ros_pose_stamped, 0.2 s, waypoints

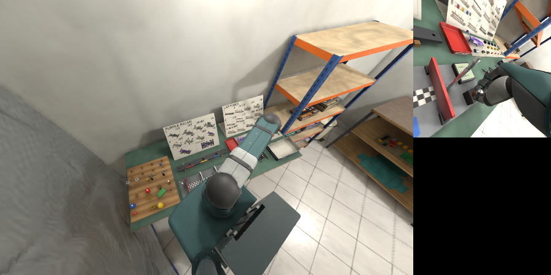R 146 -366 62, -1 -5 -100, 22 -97 4, 5, tips 15 37 125, 24 57 125, 6 56 125. Base. Camera -4 125 1053, 45 -38 -81, -65 -76 0
pose: {position: {x: 0.1461, y: -0.3662, z: 0.0616}, orientation: {x: 0.994, y: 0.111, z: -0.009, w: 0.023}}
gripper: {position: 0.0048}
thumb: {thumb_x: 0.0153, thumb_y: 0.0367, thumb_z: 0.1246}
index: {index_x: 0.0241, index_y: 0.0566, index_z: 0.1254}
middle: {middle_x: 0.0063, middle_y: 0.0563, middle_z: 0.1251}
base: {forward: 0.0000, left: 0.0000, turn_left: 0.000}

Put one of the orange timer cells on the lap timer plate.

pose: {position: {x: 0.1468, y: -0.3655, z: 0.0545}, orientation: {x: 0.993, y: 0.112, z: -0.008, w: 0.023}}
gripper: {position: 0.0000}
thumb: {thumb_x: 0.0153, thumb_y: 0.0457, thumb_z: 0.1216}
index: {index_x: 0.0231, index_y: 0.0526, index_z: 0.1234}
middle: {middle_x: 0.0063, middle_y: 0.0513, middle_z: 0.1221}
